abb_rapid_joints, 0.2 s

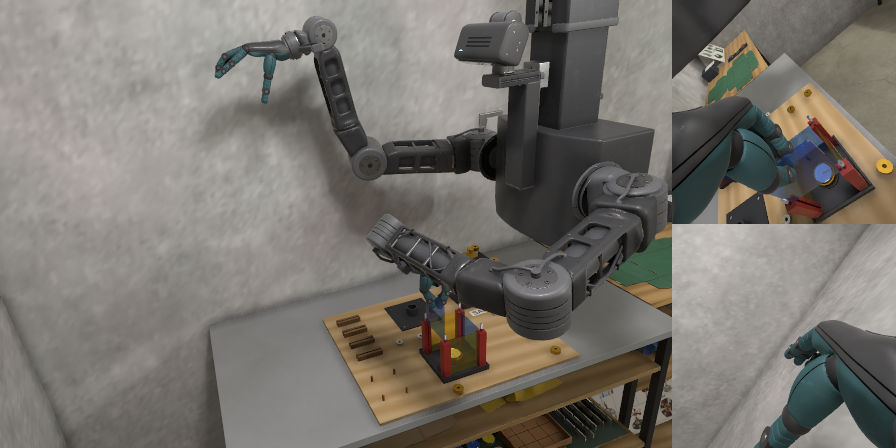R joints 88 13 -9 81 10 -94 8, 666 -286 709, 59 -6 -80, 80 -7 59, 96, tips 15 -12 123, 21 106 124, 4 106 125, -13 107 122. L joints 79 24 -86 102 116 -98 -103, 346 28 197, 0 -5 -100, 100 -4 0, 0, tips 15 -40 124, 24 -53 125, 7 -53 125, -10 -43 55. Torso joints 357. Base. Camera 808 879 830, -25 -88 -39, -94 31 -10
T_ROB_R: MoveAbsJ [88.1,13.3,-9.4,80.8,10.4,-94.1,7.7], vmax, fine, tool0;
T_ROB_R: g_MoveTo 96.0;
T_ROB_R: Set_thumb [14.9,-12.0,123.1];
T_ROB_R: Set_index [21.1,105.7,124.2];
T_ROB_R: Set_middle [3.9,106.3,125.3];
T_ROB_R: Set_ring [-12.6,106.7,121.6];
T_ROB_L: MoveAbsJ [78.7,24.4,-86.4,101.9,116.3,-97.9,-103.4], vmax, fine, tool0;
T_ROB_L: g_MoveTo 0.0;
T_ROB_L: Set_thumb [15.2,-39.6,124.1];
T_ROB_L: Set_index [24.0,-53.2,124.9];
T_ROB_L: Set_middle [6.6,-52.7,124.9];
T_ROB_L: Set_ring [-9.9,-42.9,55.5];
Set_torso [357.1];
Set_base [0.0,0.0,0.0];

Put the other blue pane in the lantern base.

T_ROB_L: MoveAbsJ [78.2,24.3,-86.7,101.7,115.7,-97.6,-103.6], vmax, fine, tool0;
T_ROB_L: Set_thumb [16.1,-52.7,119.4];
T_ROB_L: Set_index [22.3,-46.7,122.3];
T_ROB_L: Set_middle [6.2,-47.4,122.9];
T_ROB_L: Set_ring [-9.8,-42.9,55.4];
Set_base [-0.2,0.0,0.0];
